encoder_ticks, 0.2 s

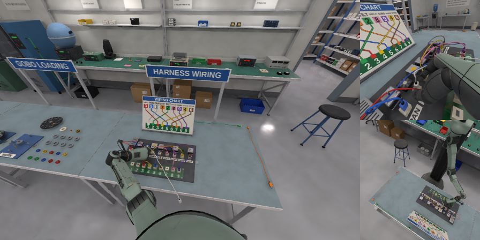R joints -54 31 58 -51 -88 143, 605 397 845, 60 17 -78, 28 -96 0, 12, tips 19 34 148, 20 79 150, 8 52 89, -13 48 83. Torso joints 673. Base. Head 12 42. Camera 112 18 1660, 73 15 -67, 21 -98 0
1430,2399,2704,1462,1046,3677,12,19,34,148,20,79,150,8,52,89,-13,48,83,673,0,0,2048,2184,2525

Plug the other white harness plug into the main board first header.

1421,2370,2798,1462,998,3632,12,20,34,148,20,78,150,8,52,90,-13,48,81,673,0,0,2048,2184,2524
